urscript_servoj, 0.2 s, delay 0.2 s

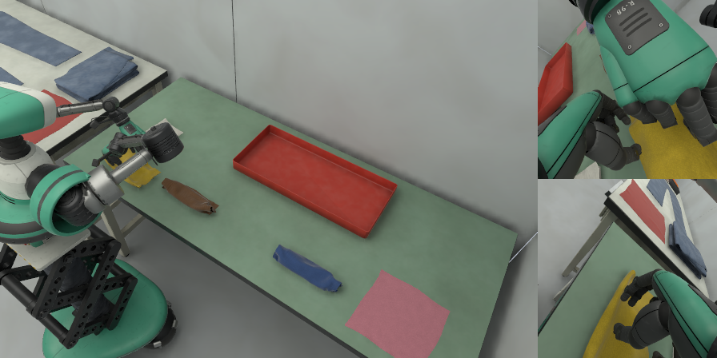R joints 111 18 -125 115 64 -23 27, 361 93 53, 13 -1 -99, 9 100 0, 34, tips 15 22 124, 23 72 125, 6 71 125, -10 40 66, -22 39 60. L joints 55 43 -58 99 89 -70 -52, 455 81 53, 2 0 -100, 7 100 0, 20, tips 15 -22 124, 15 -71 125, 6 -44 74, -10 -40 66, -21 -40 59. Torso joints 253. Base. Camera -218 -1026 1274, 55 36 -76, 58 -82 3
servoj([1.9392, 0.3086, -2.1760, 2.0006, 1.1142, -0.4028, 0.4675]) # right
rq_move(164) # right
set_thumb([0.015, 0.022, 0.124]) # right
set_index([0.023, 0.072, 0.125]) # right
set_middle([0.006, 0.071, 0.125]) # right
set_ring([-0.010, 0.040, 0.066]) # right
set_little([-0.022, 0.039, 0.060]) # right
servoj([0.9648, 0.7548, -1.0088, 1.7317, 1.5550, -1.2223, -0.9047]) # left
rq_move(202) # left
set_thumb([0.015, -0.022, 0.124]) # left
set_index([0.015, -0.071, 0.125]) # left
set_middle([0.006, -0.044, 0.074]) # left
set_ring([-0.010, -0.040, 0.066]) # left
set_little([-0.021, -0.040, 0.059]) # left
set_torso([0.253])
set_base([0.000, 0.000, 0.0000])

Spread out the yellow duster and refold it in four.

servoj([1.8793, 0.3011, -2.1770, 1.9619, 1.0735, -0.4044, 0.4915]) # right
rq_move(162) # right
set_little([-0.021, 0.039, 0.060]) # right
servoj([0.9403, 0.7416, -1.0188, 1.6985, 1.5489, -1.2038, -0.9345]) # left
rq_move(201) # left
set_thumb([0.016, -0.022, 0.124]) # left
set_index([0.015, -0.072, 0.125]) # left
set_base([0.000, 0.000, 0.0001])
